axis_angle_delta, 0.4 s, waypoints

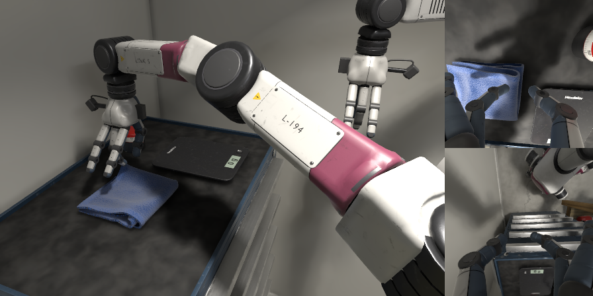R 489 -50 1113, 0 0 -100, -73 68 0, 40, tips 0 -30 145, 23 102 129, 0 28 146, -23 102 129. L 689 440 1025, -4 3 -100, 68 -73 -5, 32, tips 0 26 145, 23 -102 129, 0 -24 147, -23 -103 129. Camera -31 522 1425, 80 -36 -48, -41 -91 0

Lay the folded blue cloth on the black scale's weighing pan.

right position: 0.0 0.0 0.0; gripper: 4.0; thumb: 0.0 0.0 0.0; index: 0.0 0.0 0.0; middle: 0.0 0.1 0.0; ring: 0.0 0.0 0.0
left position: -3.1 -1.4 -0.3; rotation: 0.68 0.64 0.35 4.3; gripper: 4.9; thumb: 0.0 0.9 0.0; index: 0.0 0.0 -0.1; middle: 0.0 -0.9 0.0; ring: 0.0 0.0 0.0
